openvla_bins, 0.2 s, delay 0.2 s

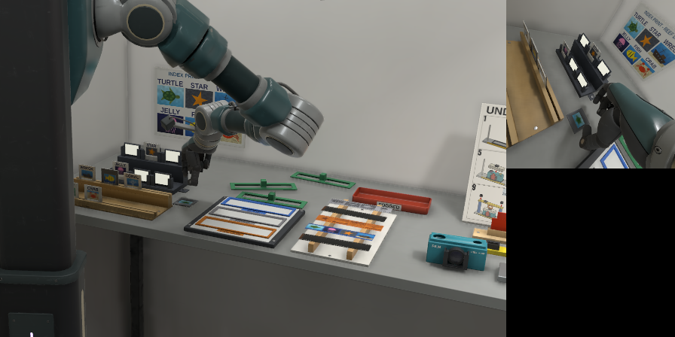R -161 34 1790, -16 94 29, -27 -32 91, 30, tips 16 16 107, 16 78 108, 6 44 74, -10 40 66, -22 39 60. Base. Camera 651, 4 -95 -31

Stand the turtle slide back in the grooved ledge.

128 131 130 126 102 124 80 128 128 128 128 128 128 128 128 128 128 128 128 128 128 128 128 128 128
